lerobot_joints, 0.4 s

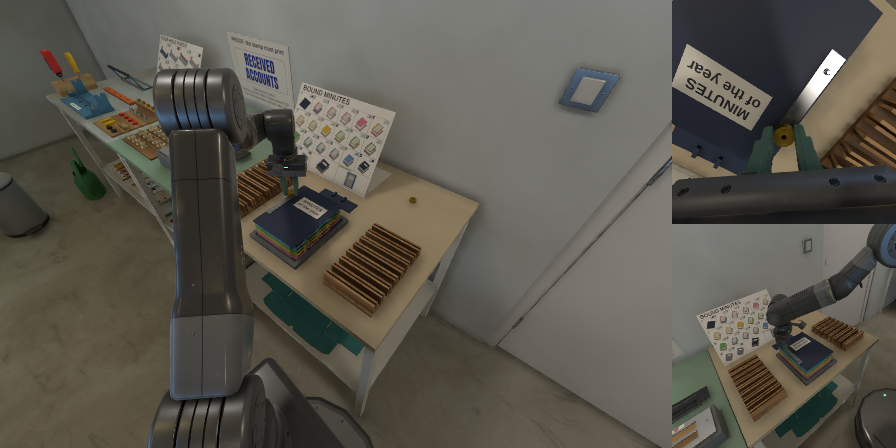R joints 40 55 57 0 67 5, 509 -464 878, 0 -1 -100, 71 70 0, 22. Torso joints 419. Base. Head -44 45. Camera -110 -60 1462, 50 -49 -71, -70 -72 0
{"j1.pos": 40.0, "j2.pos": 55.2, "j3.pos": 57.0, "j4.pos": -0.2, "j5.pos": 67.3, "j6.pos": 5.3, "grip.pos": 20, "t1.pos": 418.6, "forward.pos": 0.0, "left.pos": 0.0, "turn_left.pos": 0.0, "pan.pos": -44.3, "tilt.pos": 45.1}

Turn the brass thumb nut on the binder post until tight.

{"j1.pos": 40.0, "j2.pos": 55.1, "j3.pos": 57.1, "j4.pos": 0.1, "j5.pos": 67.3, "j6.pos": 60.4, "grip.pos": 0, "t1.pos": 418.7, "forward.pos": 0.0, "left.pos": 0.0, "turn_left.pos": 0.0, "pan.pos": -44.2, "tilt.pos": 45.1}
